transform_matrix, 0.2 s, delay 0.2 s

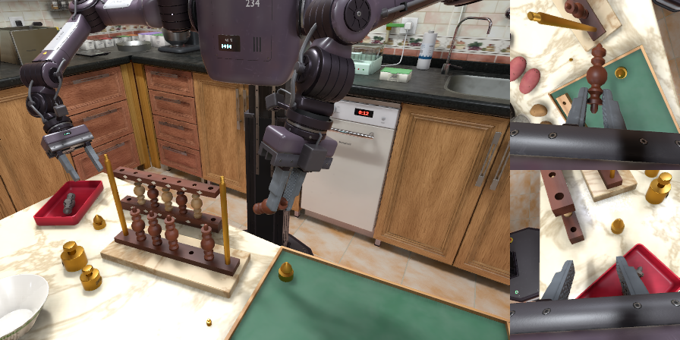R 416 -338 99, 18 63 -75, 96 -27 1, 55. L 531 231 212, 22 -21 -95, -72 62 -30, 18. Base. Camera 948 348 512, -82 -32 -48, -36 93 -1
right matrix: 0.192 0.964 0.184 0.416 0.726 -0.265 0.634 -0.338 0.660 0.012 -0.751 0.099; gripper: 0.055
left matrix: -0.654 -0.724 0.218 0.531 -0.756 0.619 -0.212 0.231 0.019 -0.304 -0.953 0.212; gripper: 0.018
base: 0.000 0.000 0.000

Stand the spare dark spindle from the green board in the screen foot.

right matrix: 0.062 0.996 0.059 0.409 0.762 -0.086 0.642 -0.318 0.645 0.005 -0.764 0.098
left matrix: -0.755 -0.546 0.363 0.505 -0.614 0.783 -0.100 0.180 -0.230 -0.298 -0.926 0.223; gripper: 0.000
